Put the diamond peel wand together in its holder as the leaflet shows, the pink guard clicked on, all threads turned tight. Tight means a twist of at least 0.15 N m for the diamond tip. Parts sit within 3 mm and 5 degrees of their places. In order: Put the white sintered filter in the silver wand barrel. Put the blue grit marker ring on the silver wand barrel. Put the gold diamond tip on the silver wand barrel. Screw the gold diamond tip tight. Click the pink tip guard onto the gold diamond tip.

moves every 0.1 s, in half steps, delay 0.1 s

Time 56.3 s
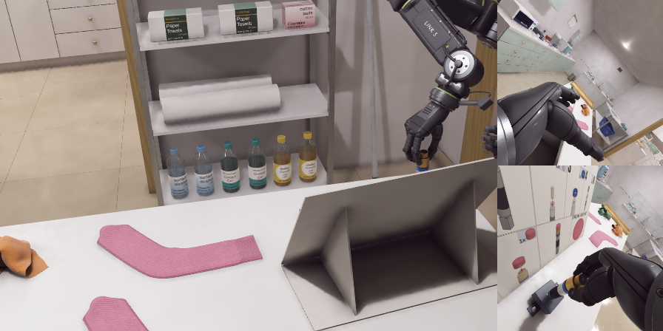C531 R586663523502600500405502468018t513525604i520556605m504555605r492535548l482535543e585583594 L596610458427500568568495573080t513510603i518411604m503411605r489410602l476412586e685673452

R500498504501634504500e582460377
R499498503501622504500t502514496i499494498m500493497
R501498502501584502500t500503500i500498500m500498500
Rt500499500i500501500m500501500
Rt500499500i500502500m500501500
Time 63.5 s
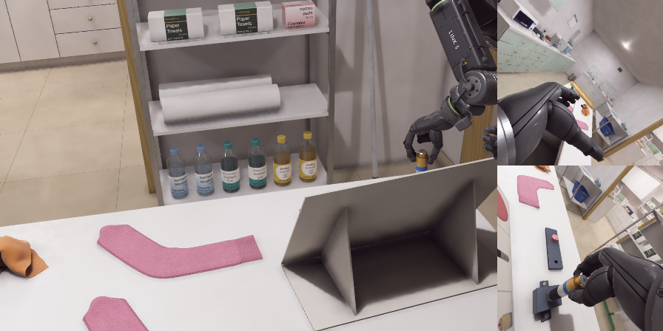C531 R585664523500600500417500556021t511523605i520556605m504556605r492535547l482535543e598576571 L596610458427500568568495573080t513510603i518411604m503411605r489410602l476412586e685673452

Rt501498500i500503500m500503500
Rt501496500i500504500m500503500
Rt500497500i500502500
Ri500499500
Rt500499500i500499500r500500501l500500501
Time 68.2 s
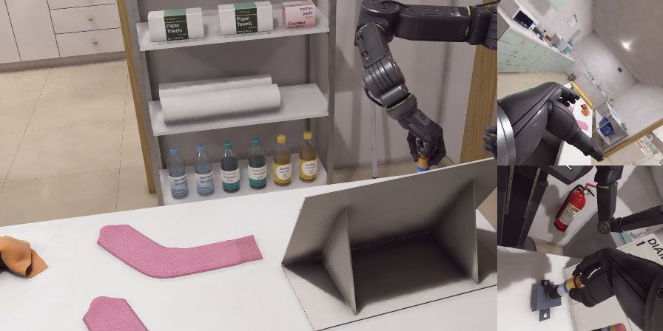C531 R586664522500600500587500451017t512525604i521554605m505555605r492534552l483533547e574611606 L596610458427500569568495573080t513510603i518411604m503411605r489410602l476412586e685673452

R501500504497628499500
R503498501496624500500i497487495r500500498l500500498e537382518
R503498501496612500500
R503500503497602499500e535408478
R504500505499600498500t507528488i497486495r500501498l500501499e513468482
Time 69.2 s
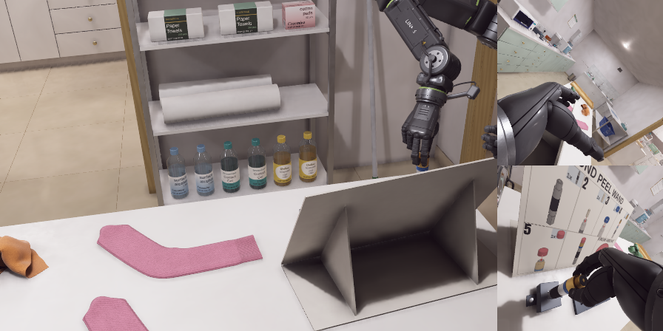C531 R586664523501600501444501417018t512524604i520554605m506555605r492535547l482534543e581589608 L596610458427500569568495573080t513510603i518411604m503411605r489410602l476412586e685673452

R503498501499634503500e554436362
R501498502501634504500e578428357
R501498504503634503500e591436363
R501498504503634501500e579464380
R503498503501622502500
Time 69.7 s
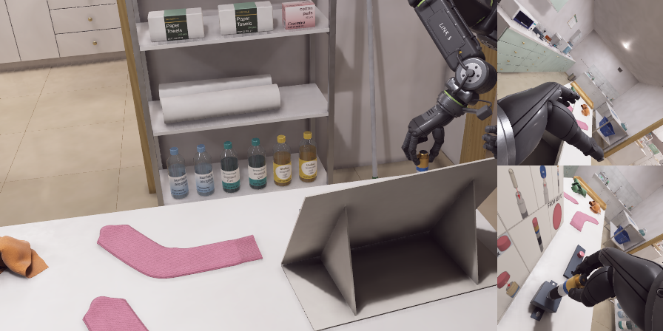C531 R586664523501600500400501505018t512524604i520554605m506555605r492535547l482534543e592577582 L596610458427500568568495573080t513510603i518411604m503411605r489410602l476412586e685673452

R503498501501584502500
hold
hold
R502498506500504500500t511528488r500501499l500501499
hold
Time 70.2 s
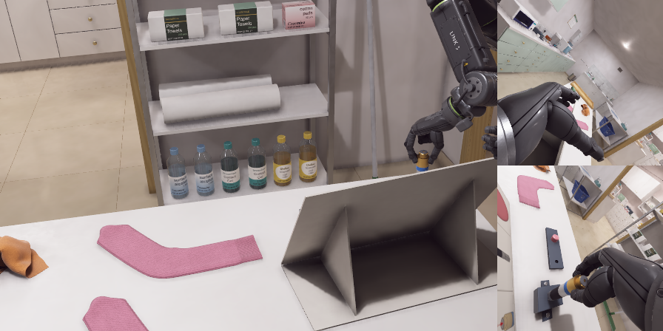C531 R586664522499600500417500556017t509525604i520553605m506555605r492535547l482534543e598576570 L596610458427500568568495573080t513510603i518411604m503411605r489410602l476412586e685673452

Rt510526490i497488496m498486495
Rt504512497i499494499m499494498
Rt499500500i501500500m501500500r500499501l500499501
Rt499499500i500501500m501501500
Rt500499500i500502500m500502500
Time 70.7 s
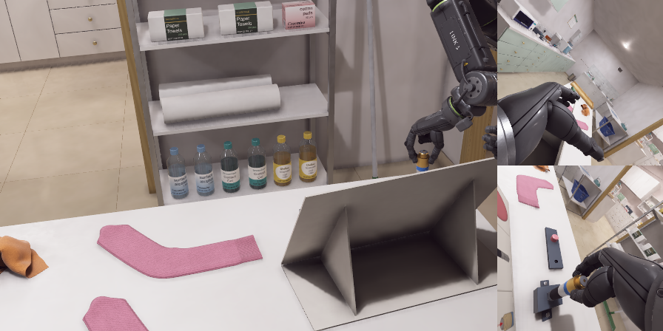C531 R586664523499600500418500557019t509523604i521554605m506556605r492535547l481535543e598576570 L596610458427500568568495573080t513510603i518411604m503411605r489410602l476412586e685673452

Rt501499500i499503500m500502500
Rt501497500i500504500m500504500
Rt503494500i499506500m500504500r500500502l501499503
Rt503496500i500504500m499502500r500499505
Rt503498500l501498503
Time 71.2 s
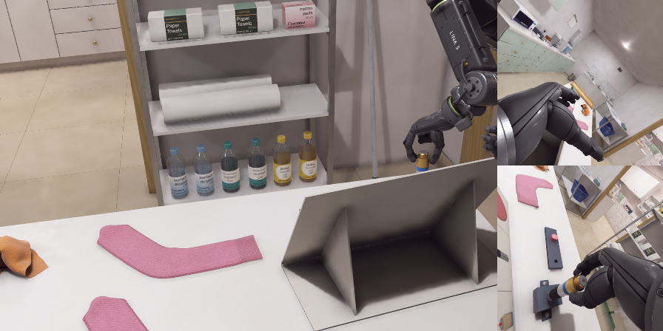C531 R586664523500600500418500557028t509519604i521559605m506560606r492534548l482534544e598576570 L596610458427500569568495573080t513510603i518411604m503411605r489410602l476412586e685673452

R501500502500498500500l500499504
R501500502500472500500r500500502l500500503
R501500502500436500500i499500500e496482529
R501498504500404500500r500500502l500500501
R501498504500388500500
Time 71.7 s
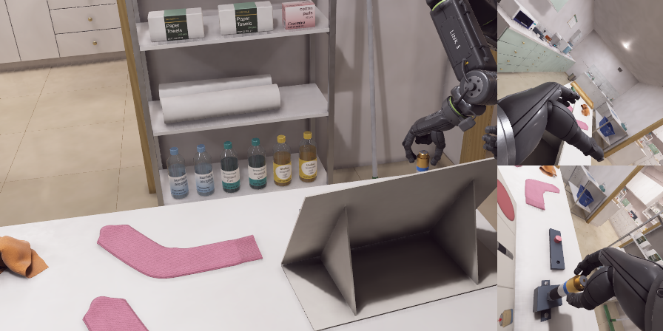C531 R585664523500600500411500546031t512517604i520561605m505561606r492534553l482533549e598576572 L596610458427500569568495573080t513510603i518411604m503411605r489410602l476412586e685673452

R503498503500380500500e449514596
R503498503500380500500r500500501e434536613
R503500501500380500500
R501498502500382500500
R501498504498406501500e474520585
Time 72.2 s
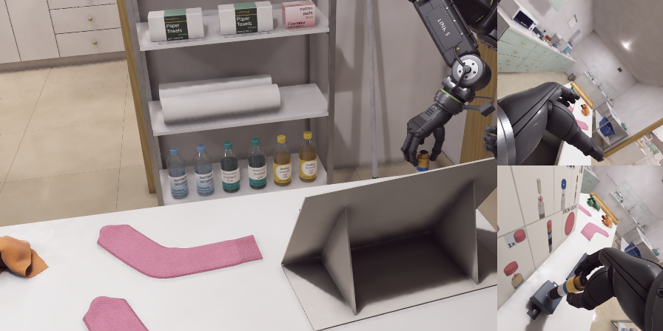C531 R586664523500600501403500474031t512517604i519561605m505561606r492533555l482532550e589577590 L596610458427500569568495573080t513510603i518411604m503411605r489410602l476412586e685673452

hold
R501498504498476501500
Rt501501500i500499500m500498500
Rt501505500i500495500m500494500
hold
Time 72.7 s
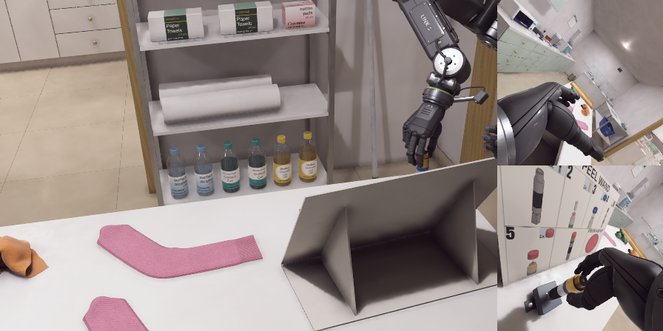C531 R586664523499600500428499431031t512517604i519561605m505561606r492533555l482532550e586579601 L596610458427500569568495573080t513510603i518411604m503411605r489410602l476412586e685673452

Rt500504500i500495500m500494500
Rt500504500i500495500m500494500
Rt500499500i500495500m500499499
R501500502i500494500
Rt500510498i500496499m500494498
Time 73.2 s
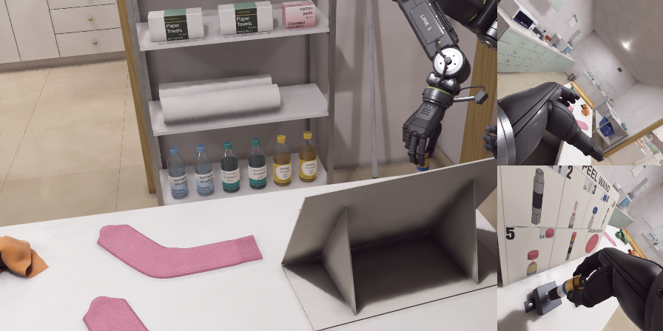C531 R586664523499600500428499431021t513520605i520554606m506554606r492533555l482532550e586579601 L596610458427500569568495573080t513510603i518411604m503411605r489410602l476412586e685673452

Rt502522494i499493497m499489496r500500498l501501498
hold
Rt502522493i498491497m499489496r500500497
R501500502499526498500t502522492i498490496m500489495l500500498
R501500502499562498500r500500498e511494449
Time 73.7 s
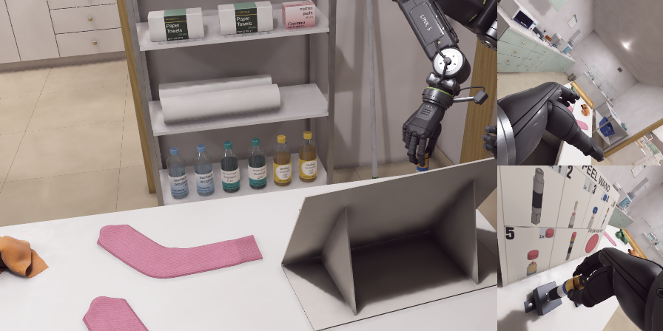C531 R586664523499600500428499431018t513522604i520553605m505553605r492533553l483533548e586579601 L596610458427500568568495573080t513510603i518411604m503411605r489410602l476412586e685673452

R503500501500594500500t502521493m500488495r500500498l500500498
R503498501500610500500t503523491i499489496m499487494r500500498l500500498
R503498503501590502500t507526490i498489496m499485493r500500498
R502498506501556502500t511529488i498488496m499482492r500500498l500501498
Rt513529488m499481491
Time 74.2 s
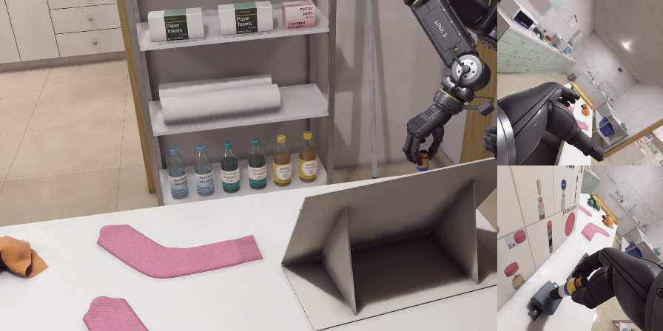C531 R586664522500600500402500480017t506524603i520551604m506555606r492533550l482533545e588579588 L596610458427500568568495573080t513510603i518411604m503411605r489410602l476412586e685673452

Rt514529488r499501498
Rt515529488l500501499
hold
Rt516530487i496487495m494481490r500501499
hold
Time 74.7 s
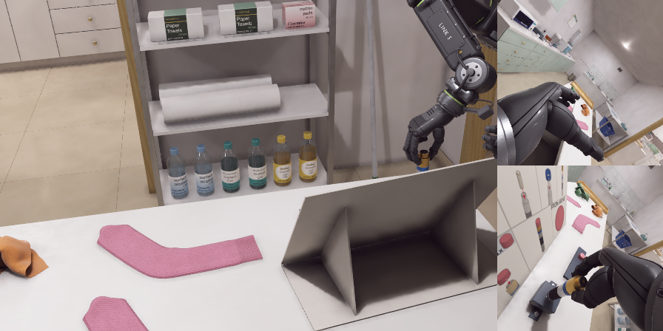C531 R586664523500600500400500490017t507523604i521552605m510554605r491534548l482535543e589579586 L596610458427500569568495573080t513510603i518411604m503411605r489410602l476412586e685673452

Rt511520494i498491497m498487495
Rt501504499i500496499m507502501
Rt497498500i501498499m508508503r500499500
Rt496497500i500498499m505508502
Rt497497500i500499499m503507502
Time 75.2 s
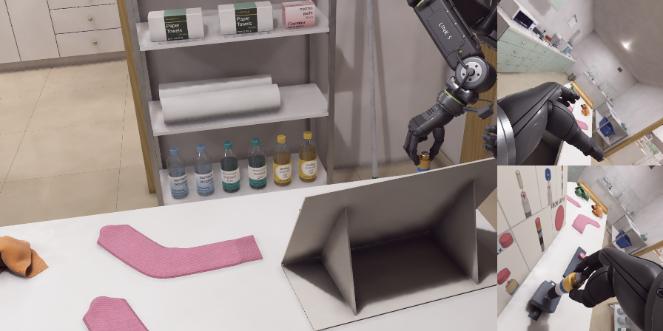C531 R586664523500600500400500490016t510523604i521555606m506550604r492535547l482535543e589579586 L596610458427500569568495573080t513510603i518411604m503411605r489410602l476412586e685673452

Rt499497500i500501500m502505501
Rt501494500i499506500m501507500r500500502l500500501
Rt503492500i499510500m498509499r500501504l501498503
Rt504494500r500500504l500498504
Rt503497500m497503500l500499502
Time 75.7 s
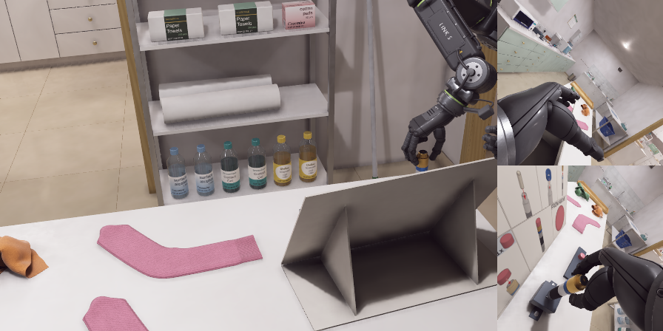C531 R586664523500600500400500490032t508516604i521560605m509561605r492534549l482535544e589579585 L596610458427500568568495573080t513510603i518411604m503411605r489410602l476412586e685673452

Rt502500500i499501500m498501500r500500502l500499502
Rm498500500r500500502l501499502
Rl501499502
Rr500500502
Rr500500502l500500501
Rt501500500
Rl500500501
hold
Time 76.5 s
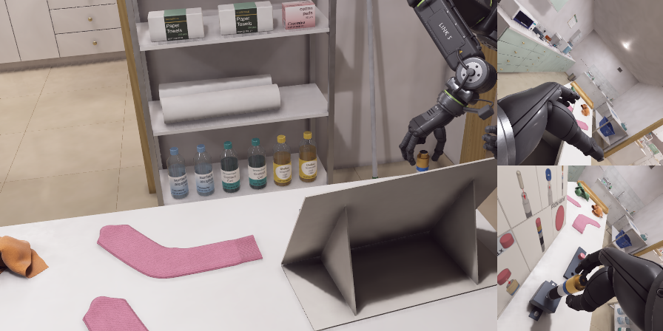C531 R586664523500600500400500490038t512514604i520564605m505565605r492534555l482532549e589579585 L596610458427500568568495573080t513510603i518411604m503411605r489410602l476412586e685673452

Rl500501501
R501482502e506488504
R501460502t500499500i500502500m500501500e512476515
R497442503498498501500e514470525
R493436503499496503500e520464529
R484448504500486506500e517470528
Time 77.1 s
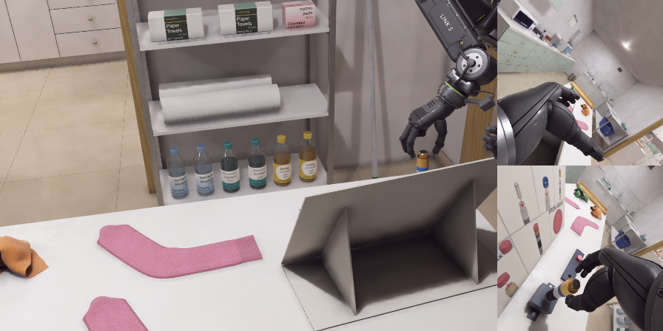C531 R585658523499600500401499490040t512513604i520566605m505566605r492534555l482533550e591576587 L596610458427500569568495573080t513510603i518411604m503411605r489410602l476412586e685673452

R476468505502474510500e510480531
R468486506503462514500e498494533
R464496505503458514500
R460500507502456516500
R460502507502456516500
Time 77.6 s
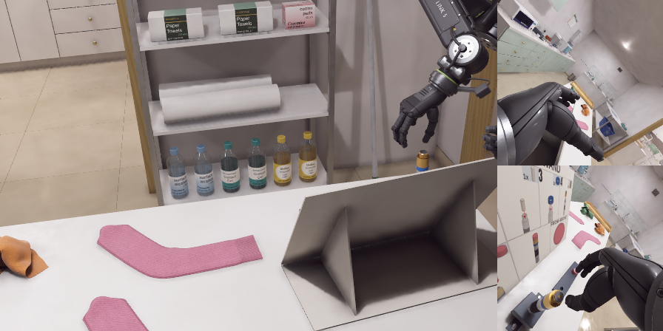C531 R579653523492600501405493469040t512513604i520566605m505566605r492534555l482533550e592572594 L596610458427500569568495573080t513510603i518411604m503411605r489410602l476412586e685673452

R458504507502456516500
R459504505502456516500
R458506507502456516500e472536551
R460506507502456516500e466548558
R460508507502456516500e464560563
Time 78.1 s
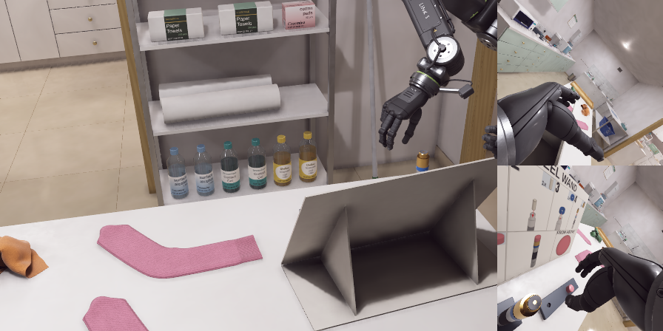C531 R570653524481598498421483441040t512513604i520566605m505566605r492534555l482533550e588575603 L596610458427500569568495573080t513510603i518411604m503411605r489410602l476412586e685673452

R460510507502456516500e468562561
R460512507500456517500e476554556
R462514506500456517500e481550550
R460518507502458516500e482552548
R456522508501460515500e485548540
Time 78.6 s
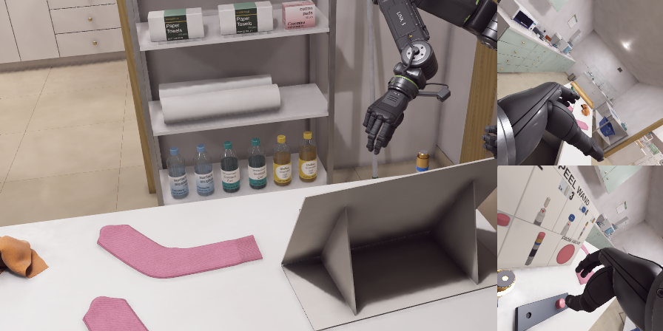C531 R561656524471595492445477420040t512513604i520566605m505566605r492534555l482533550e583586615 L596610458427500569568495573080t513510603i518411604m503411605r489410602l476412586e685673452

R447532507501460515500e484558536
R439544508501460515500e484562530
R433558509502458516500
R431566509502458516500
R431572509502456516500
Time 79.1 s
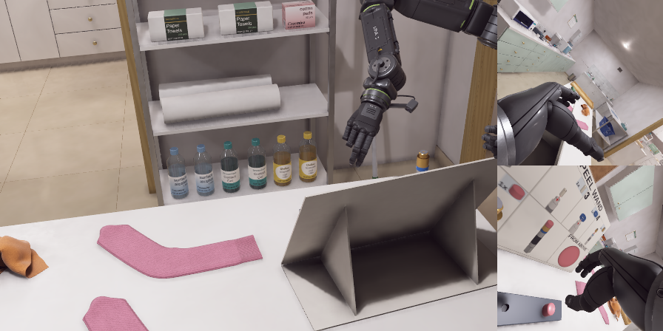C531 R549664525465592484474474407040t512513604i520566605m505566605r492534555l482533550e579598622 L596610458427500568568495573080t513510603i518411604m503411605r489410602l476412586e685673452

R433574509502456516500
R441568508501460515500
R449558507501466513500
R466540506500476511500
hold
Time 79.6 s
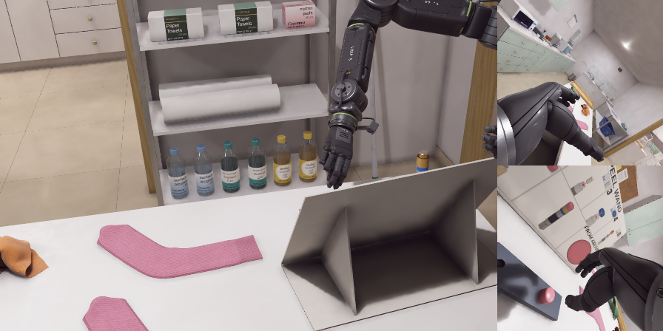C531 R536678526461589475503474403040t512513604i520566605m505566605r492534555l482533550e577605618 L596610458427500568568495573080t513510603i518411604m503411605r489410602l476412586e685673452

hold
hold
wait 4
R502498499
hold
R501498497
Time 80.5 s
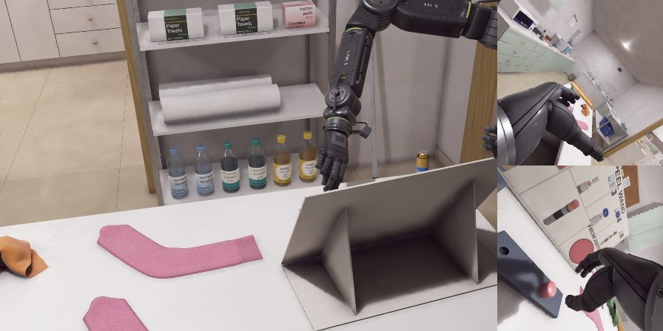C531 R535680526460588473507474404040t512513604i520566605m505566605r492534555l482533550e576607617 L596610458427500568568495573080t513510603i518411604m503411605r489410602l476412586e685673452

hold
hold
hold
R501508502510500486500
R500516500517500472500e504448419
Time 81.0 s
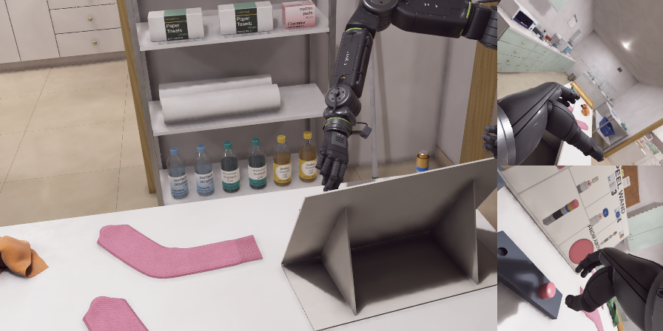C531 R535680526460588473507474404040t512513604i520566605m505566605r492534555l482533550e576607617 L596610458427500568568495573080t513510603i518411604m503411605r489410602l476412586e685673452

R497520497523500464500e504454409
R495522498526500462500e502482420
R496526501530500461500e498508432
R497528503530502461500e497522435
R497530503527502464500e496534444
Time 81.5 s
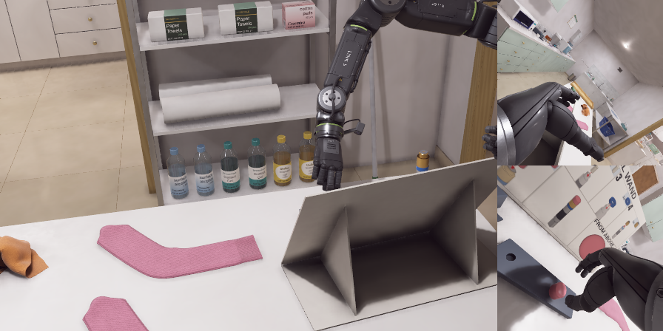C531 R535684525481597486504487401040t512513604i520566605m505566605r492534555l482533550e576601603 L596610458427500568568495573080t513510603i518411604m503411605r489410602l476412586e685673452

R498532501521502471500e496542455
R500534500e494544472
R501536502505500492500e493546488
R501528502e496536500
hold
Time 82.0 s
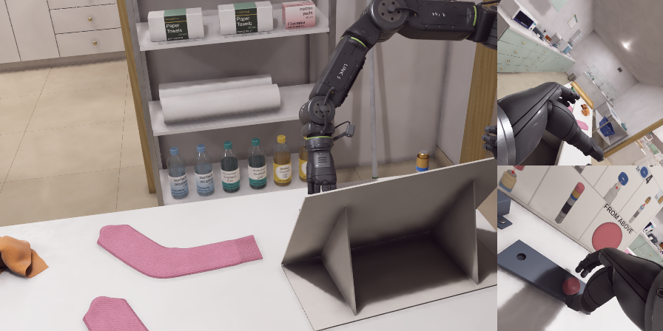C531 R535692526500600500502500400040t512513604i520566605m505566605r492534555l482533550e575609595 L596610458427500568568495573080t513510603i518411604m503411605r489410602l476412586e685673452

hold
Rt500502500i500498500m500498500
R503498501t500505500i500495500m500495500
hold
Ri500495500m500495500
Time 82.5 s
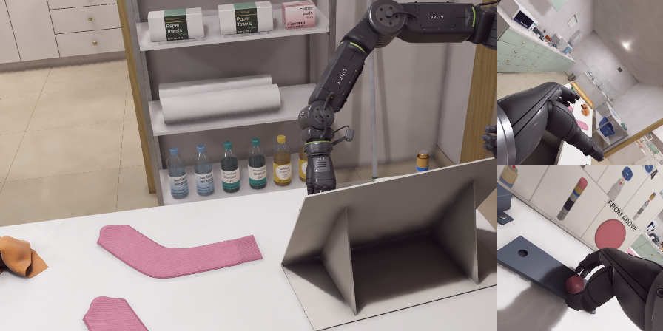C531 R535694526500600500502500400037t512515604i520564605m505564605r492534555l482533550e575611595 L596610458427500568568495573080t513510603i518411604m503411605r489410602l476412586e686673452

Rt500503500i500496500m500496500
Rt500503500i500496500m500496500
Ri500496500m500495500
Rt500503500i500496500m500496500
Rt500503500i500496500m500495500
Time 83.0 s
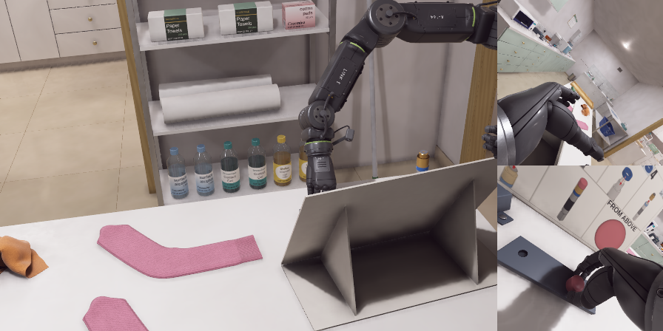C531 R535694526500600500502500400026t513519604i520558605m505557605r492534555l482533550e575611595 L596610458427500568568495573080t513510603i518411604m503411605r489410602l476412586e686673452

Rt500499500i500495500m499500500
Rt500502500i500499500m500499500
Rt501507499i500498499m500498499r500500499l500500499
Rt501510498m500496498r500500497l500500498
Rt501507498m500497498
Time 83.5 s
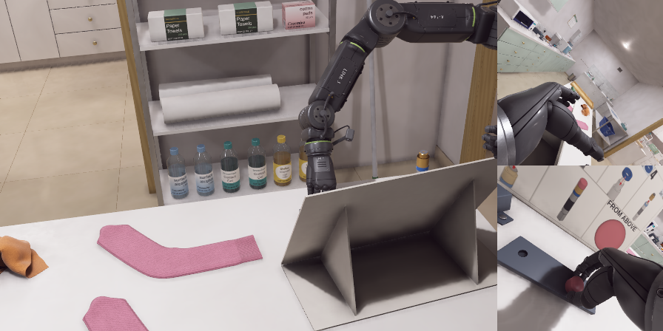C531 R535694526500600500502500400022t513520604i520555605m505555605r492534555l482533550e575611595 L596610458427500568568495573080t513510603i518411604m503411605r489410602l476412586e686673452

Rt500507498i499497499l501500498
Rm500496499r500500498l501501498
Rt500508499i499496499r500500498
Rr500500498l500500498
Rr500500498l500500498
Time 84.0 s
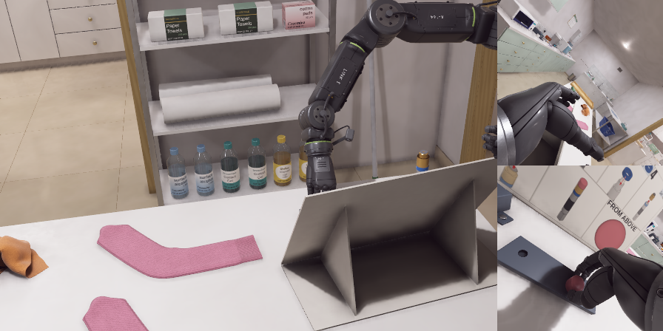C531 R535694526500600500502500400021t513521604i520555605m505554605r492534551l483534547e575611595 L596610458427500568568495573080t513510603i518411604m503411605r489410602l476412586e686673452

R501488504t500509498i499495499r500500498
R501468504m500495499r500501498l500500498e501486508
R511442502e503468520
R530418499t501509498m500495498l500501498e506452534
R557404498t501510498r499501499e511436545
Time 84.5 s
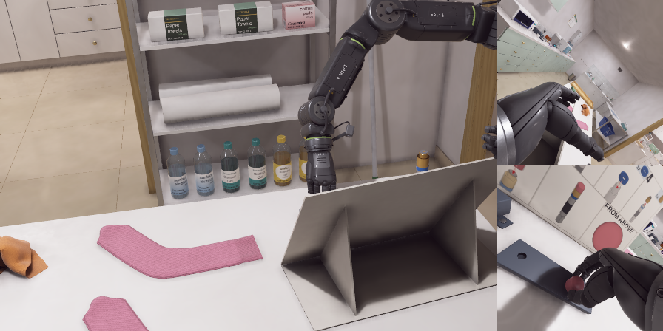C531 R535690526500600500502500400021t513521604i520555605m505554605r492535548l482534544e575609597 L596610458427500569568495573080t513510603i518411604m503411605r489410602l476412586e686673452

R580402497t501511497m500494497e517428551
R597404495m500495498e525418544
R607406494r500501499e534410532
R609406495i500494498e540406521
R612408496
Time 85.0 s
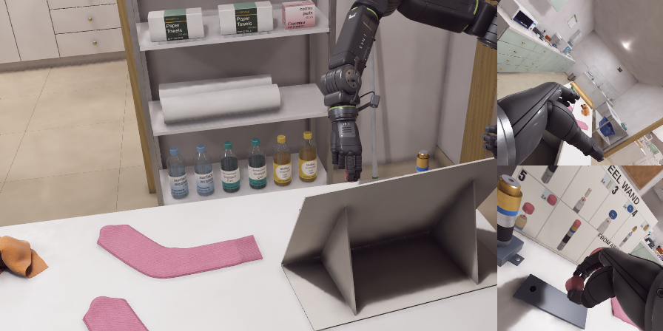C531 R550671525499600499502499400020t513522604i520555605m505554605r491536547l482535543e579593606 L596610458427500569568495573080t513510603i518411604m503411605r489410602l476412586e685673452

R612412496
R610418497
R607436496
R604462497
R593488497
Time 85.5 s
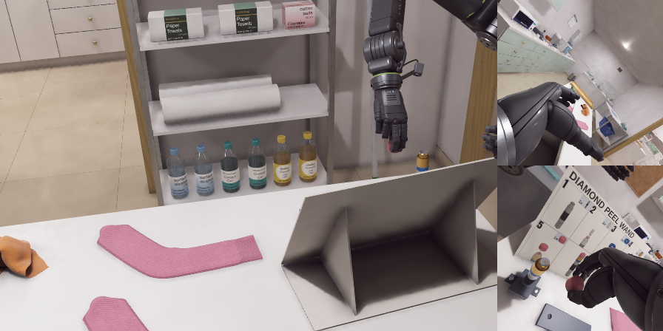C531 R572653524499600499502499400020t513522604i521554605m505554605r491536547l482535543e590573608 L596610458427500569568495573080t513510603i518411604m503411605r489410602l476412586e685673452

R571510496
R547518499
hold
R510508503
hold
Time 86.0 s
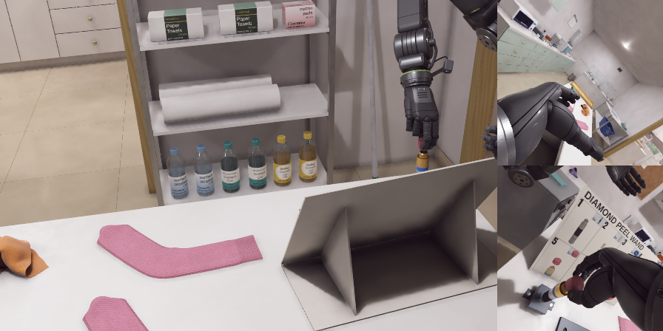C531 R586654523500600500502500400020t513522604i521554605m505554605r491536547l482535543e596566605 L596610458427500569568495573080t513510603i518411604m503411605r489410602l476412586e685673452

hold
hold
R501506502499500503500
R500512500498500505500
R501516502
R501514502
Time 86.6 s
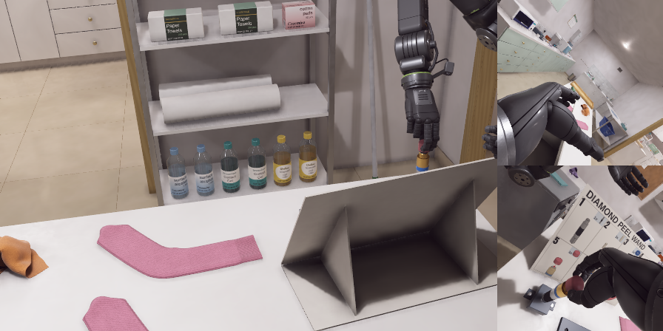C531 R586655523499600499502499400020t513522604i521554605m505554605r491536547l482535543e596566604 L596610458427500568568495573080t513510603i518411604m503411605r489410602l476412586e685673452

hold
R501504502
hold
hold
R503500501498500501500
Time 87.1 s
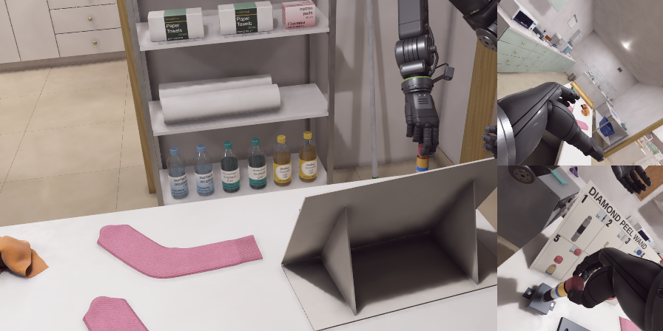C531 R585657522498600499502499400020t513522604i521554605m505554605r491536547l482535543e596567603 L596610458427500568568495573080t513510603i518411604m503411605r489410602l476412586e685673452

hold
hold
R501498504
Rt501518495i498492498m499492497
Rt502524492i498489497m499489496
R501502502
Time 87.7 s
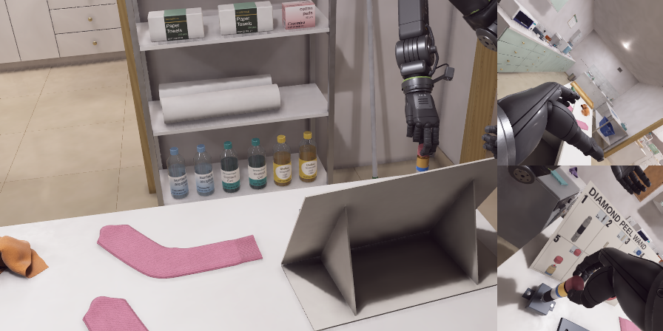C531 R586657523498600498502498400019t513522604i520555605m505554605r491536547l482535543e596567603 L596610458427500568568495573080t513510603i518411604m503411605r489410602l476412586e685673452

R501508502501500497500t502524491i498487496m500487495
R500512500
R501514502
R501514502
R501516504
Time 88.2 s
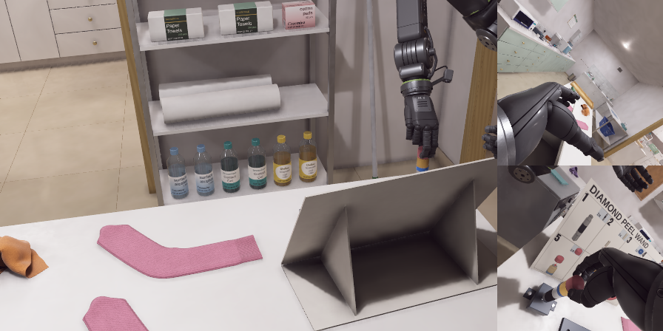C531 R585659522499600499502499400019t513523604i520554605m505554605r491536547l482535543e595568603 L596610458427500568568495573080t513510603i518411604m503411605r489410602l476412586e685673452

R501518504
hold
R499512503
R501504502
R501496502
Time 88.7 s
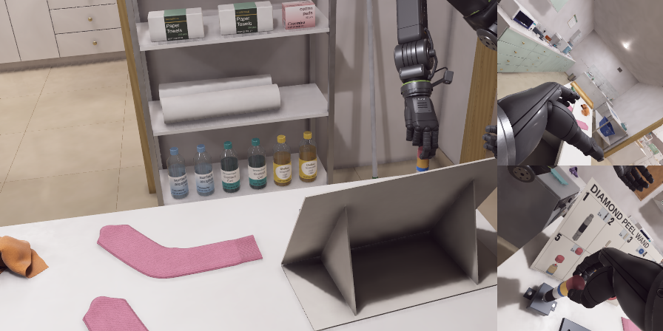C531 R586659522499600498502498400019t513522604i520554605m505553605r491536547l482535543e594568602 L596610458427500569568495573080t513510603i518411604m503411605r489410602l476412586e685673452

R501490504
R501488504
hold
hold
hold
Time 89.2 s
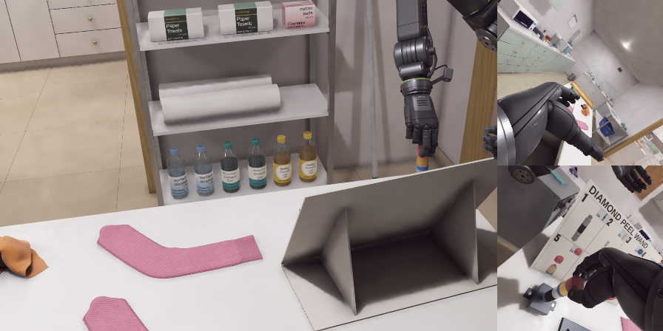C531 R585658522499600499502499400019t513522604i520554605m505553605r491536547l482535543e595568603 L596610458427500568568495573080t513510603i518411604m503411605r489410602l476412586e685673452

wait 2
R501502502
R501504502t501519494i498491497m500491496
Rt500507499i499497499m500497499
R501502502t500499500i500501500m500501500
Rt500499500i500501500m500501500
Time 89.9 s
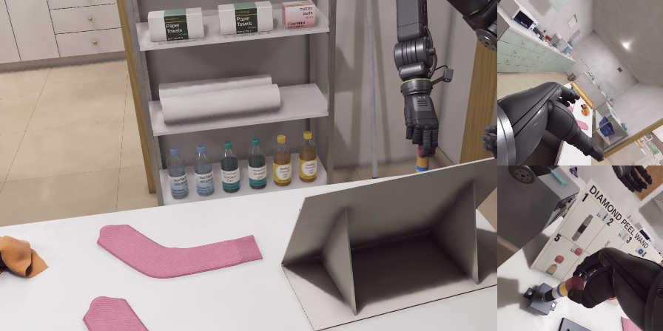C531 R585658522499600499502499400020t513522604i520554605m505554605r491536547l482535543e595568603 L596610458427500568568495573080t513510603i518411604m503411605r489410602l476412586e685673452

Rt500499500i500502500m500502500
Rt500498500i500502500m500502500
Rt500495500i500506500m500507500r500499501l500500501
Rt500492500i500509500m500510500l501498502
Rt500495500r500498505l500499503
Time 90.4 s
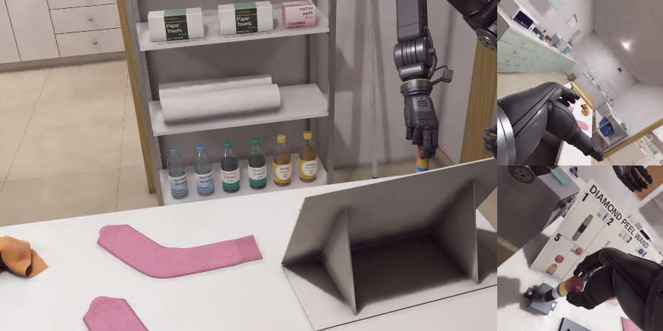C531 R585658522499600499502499400030t513517604i520560605m505560606r492536547l482535543e595568603 L596610458427500568568495573080t513510603i518411604m503411605r489410602l476412586e685673452

Rt500497500r500499504l501498504
Rl500499505
Rr500500502
R503496503
R501478504r500500502
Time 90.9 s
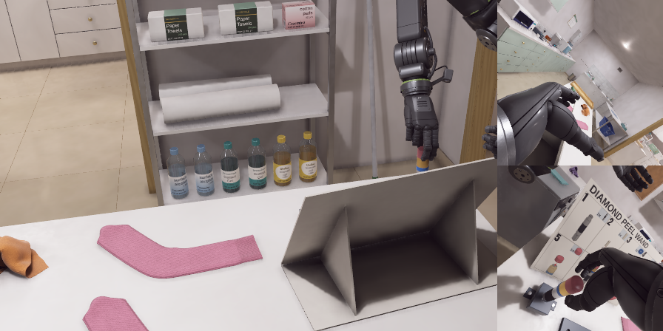C531 R585659522499600499502499400041t513513604i520566605m505566606r492534552l482532549e595568603 L596610458427500568568495573080t513510603i518411604m503411605r489410602l476412586e685673452

R498456507l500500501
R488438519494500507500r500500502
R476430533487500516500
R465432550480500525500e519494595
R457436561475500531500e512514615
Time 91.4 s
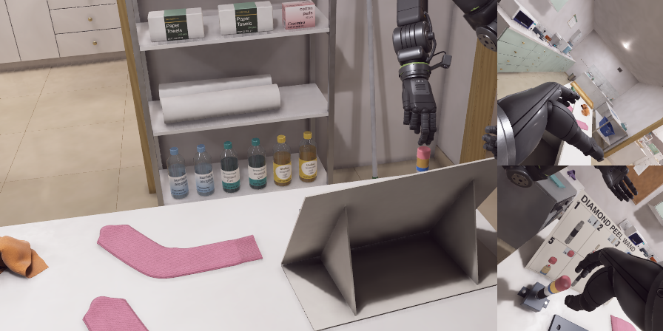C531 R584650524496600496503496400041t513513604i520566605m505566606r492534555l482532550e598565609 L596610458427500569568495573080t513510603i518411604m503411605r489410602l476412586e685673452

R451440568474500533500e506534628
R450444566474500533500e504548629
R457452557479500529500e503552610
R466460545483500523500e505546586
R479476529489500515500e503532552
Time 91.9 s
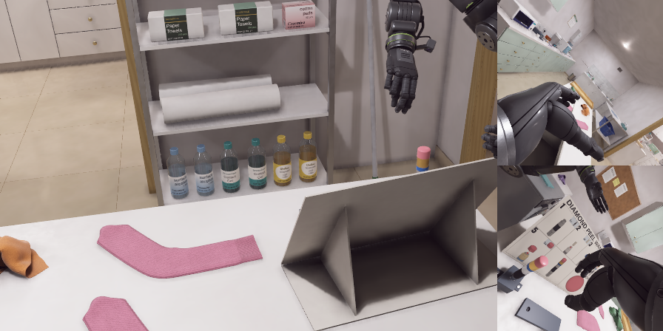C531 R573637537473594478506478403041t513513604i520566605m505566606r492534555l482532550e600571634 L596610458427500569568495573080t513510603i518411604m503411605r489410602l476412586e685673452

R490486514495500508500
hold
hold
hold
hold
